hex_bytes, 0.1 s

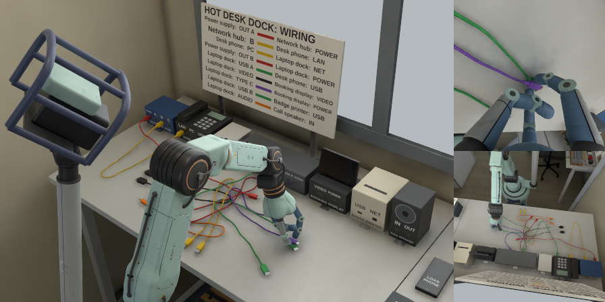R 95 1156 1192, 22 96 -16, 77 -27 -57, 28, tips 0 28 102, 17 9 147, -17 9 146. Base. Camera 1179, -4 58 81, 100 7 0

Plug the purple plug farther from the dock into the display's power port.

8027FD80D800800800CCC800800800800800800800800800800800800
